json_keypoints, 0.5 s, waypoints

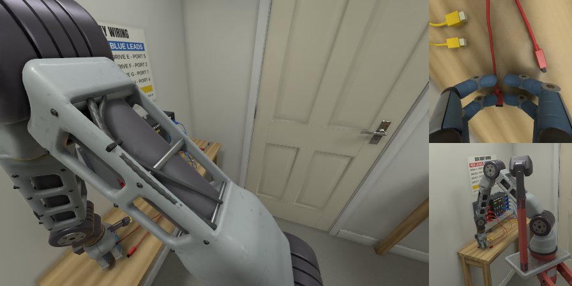R 712 228 826, 23 -7 -97, -97 0 -23, 9, tips 19 -13 131, 18 13 131, -18 13 130, -18 -13 130. Base. Camera 277 132 1414, 65 -56 -51, -65 -76 0
{"arm": {"points": [683.9, 236.8, 942.8, 725.8, 228.5, 829.7, 697.4, 228.4, 823.0], "thumb": [18.7, -12.6, 130.6], "index": [18.4, 12.7, 130.6], "middle": [-18.4, 12.8, 130.5], "ring": [-18.4, -12.9, 130.5]}, "base": [0.0, 0.0, 0.000]}

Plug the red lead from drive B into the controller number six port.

{"arm": {"points": [694.0, 236.7, 941.1, 727.6, 228.4, 825.2, 698.5, 228.9, 820.5], "thumb": [18.7, -12.5, 130.1], "index": [18.4, 13.3, 130.9], "middle": [-18.4, 12.5, 130.9], "ring": [-18.4, -13.1, 131.0]}}
